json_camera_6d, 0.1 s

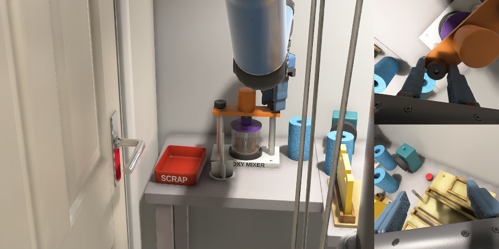R 597 -68 1368, -40 33 86, 86 -20 48, 94. L 204 -53 1475, 2 92 39, -47 -33 82, 38. Base. Camera 666, -1 -92 -38
{"right": {"position": [0.597, -0.068, 1.368], "rotation": [-0.332, -0.921, 0.202, 0.855, -0.203, 0.477], "gripper": 0.094}, "left": {"position": [0.204, -0.053, 1.475], "rotation": [-0.884, 0.196, -0.425, -0.468, -0.335, 0.818], "gripper": 0.038}, "base": [0.000, 0.000, 0.000]}

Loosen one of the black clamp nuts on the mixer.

{"right": {"position": [0.597, -0.068, 1.368], "rotation": [-0.332, -0.921, 0.202, 0.855, -0.204, 0.477], "gripper": 0.094}, "left": {"position": [0.204, -0.052, 1.475], "rotation": [-1.000, 0.019, 0.002, -0.006, -0.385, 0.923], "gripper": 0.038}, "base": [0.000, 0.000, 0.000]}
